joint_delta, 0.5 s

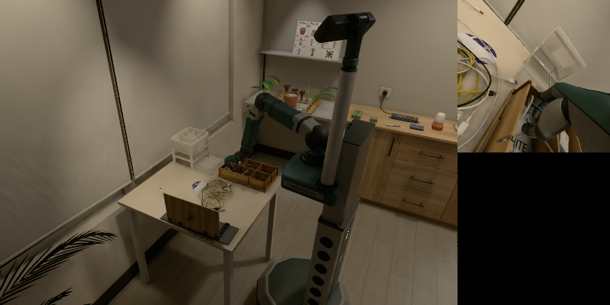R joints 13 71 96 -29 -10, 629 -125 42, 7 -12 -99, 99 -9 8, 19, tips 15 30 125, 24 63 125, 7 64 125. Torso joints 756. Base. Camera -329 1239 1151, 50 -70 -51, -82 -58 0

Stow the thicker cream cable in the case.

R500378580543500499t500500500i500501500m500499500 B500500500
